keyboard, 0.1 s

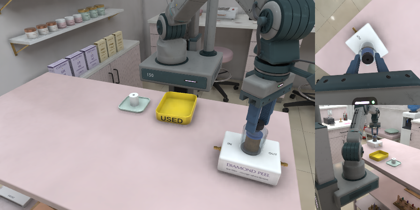R 216 312 399, 0 100 0, -82 0 -57, 39. Base. Camera 445, -2 54 84, 100 4 0

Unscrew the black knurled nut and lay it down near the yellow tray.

> x35
